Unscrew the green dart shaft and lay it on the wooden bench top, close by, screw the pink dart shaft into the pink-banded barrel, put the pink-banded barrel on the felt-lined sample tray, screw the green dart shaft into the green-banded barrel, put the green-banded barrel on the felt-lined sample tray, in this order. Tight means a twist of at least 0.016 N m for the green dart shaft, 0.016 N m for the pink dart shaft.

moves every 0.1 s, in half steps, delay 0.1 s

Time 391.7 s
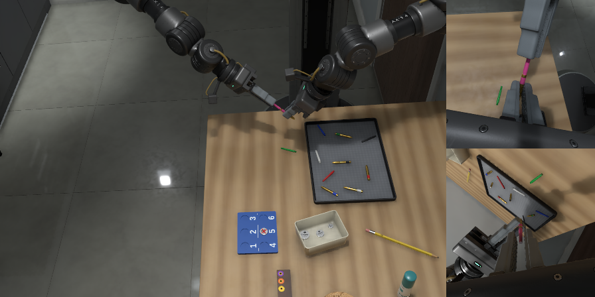C549 R509742495576557469472571565013e415676558 L518750492447582522538500593006e612677497

hold
hold
hold
R500500500506504497500
R500500500536526485500
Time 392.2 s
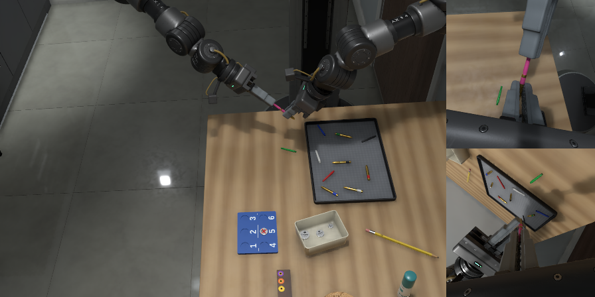C549 R509742495576557469472571565004e415676558 L518750492447582522538500593006e612677497

R500498500567552473500e496508504
R500498500583564468500
R500498500586564466500
R500500500587564464500
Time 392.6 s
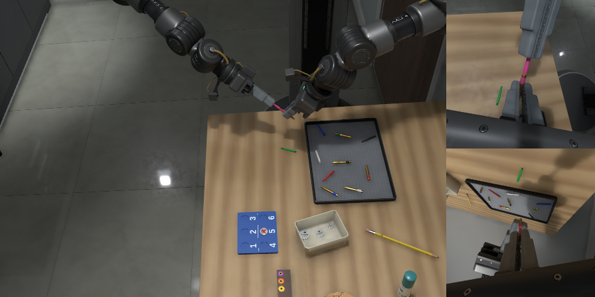C549 R509742495576558469506540591004e415678558 L517750492447582522538500593006e612677497

R500500500586566466500e496518504
R500500500587566467500
R501498501588566465500
R501498501586564466500e499512501
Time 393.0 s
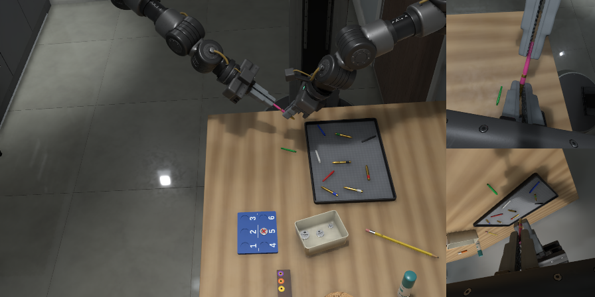C549 R509743495576558469553474581004e414682559 L518750492447582522538500593006e612677497

R500500500586564466500
R500500500586566466500
R500500500587566467500
R500500503587564467500
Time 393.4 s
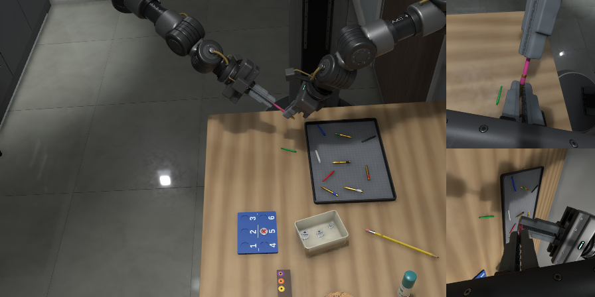C549 R509742495576557469564425518004e413685560 L518750492447582522538500593006e612677497

R501500501586564466500e499514504
R501500501586564466500
R500498500587564464500
R500500500588566465500
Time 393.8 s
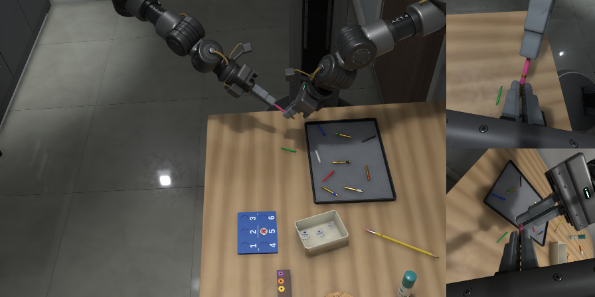C549 R509742495576557469534425443004e413689561 L518750492447582522538500593006e612677497

R500498500586564466500e500512503
R501498501587566464500
R501498501588566465500
R501500501588564465500
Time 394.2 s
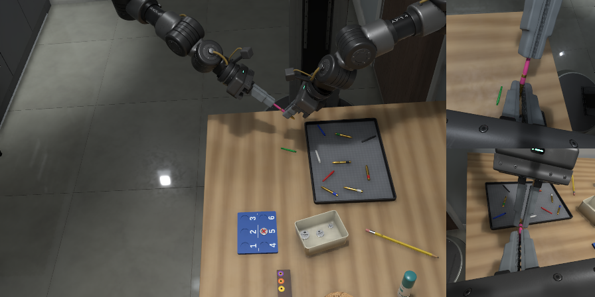C549 R509742495576557469481475405004e413692562 L518750492447582522538500593006e612677497

R500500500586564466500e501514501
R500500500586564466500
R500498500587566464500
R500498500586566466500
